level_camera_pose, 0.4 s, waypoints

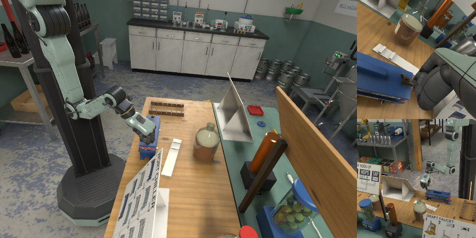R -99 634 636, 0 100 0, 96 0 -27, 0, tips 27 53 97, 23 60 150, 8 52 89, -13 48 80. Base. Camera 757, 6 61 79, 100 -9 0
R475659409500600500596500473000t500500500i500500500m500500500r500500500 B500500500

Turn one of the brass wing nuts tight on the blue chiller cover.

R471659415500600500596500473000t501501500i501497499
